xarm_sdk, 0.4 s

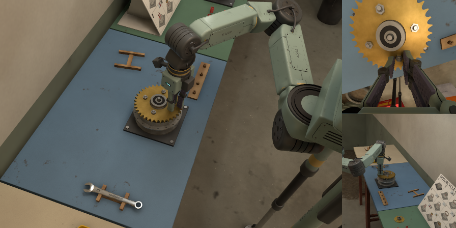R 576 0 107, 0 0 -100, -21 -98 0, 18. Base. Camera 337 621 903, 23 -57 -79, -89 -46 8
arm.set_servo_cartesian([576.4, 0.0, 106.5, 180.0, -0.1, -11.9])
arm.set_gripper_position(124)
base.move(0.0, 0.0, 0.0)

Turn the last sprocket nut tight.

arm.set_servo_cartesian([575.8, -1.8, 106.4, 179.9, -0.1, 4.5])
arm.set_gripper_position(65)
base.move(0.1, 0.0, 0.0)
